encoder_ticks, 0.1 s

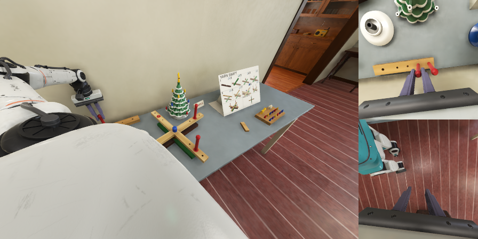R joints 102 72 -66 127 -63 115 -4, 300 -300 364, 0 0 -100, 92 -40 0, 47. L joints 73 111 -106 57 114 -68 22, 81 790 114, 0 0 -100, -99 14 0, 20. Torso joints 391. Base. Head 52 43. Camera 122 65 605, 45 57 -68, 78 -62 0
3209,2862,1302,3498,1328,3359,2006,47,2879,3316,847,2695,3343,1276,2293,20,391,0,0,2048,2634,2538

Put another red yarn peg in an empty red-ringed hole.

3209,2862,1302,3498,1328,3359,2006,47,2873,3322,864,2700,3336,1267,2296,0,391,0,0,2048,2634,2538
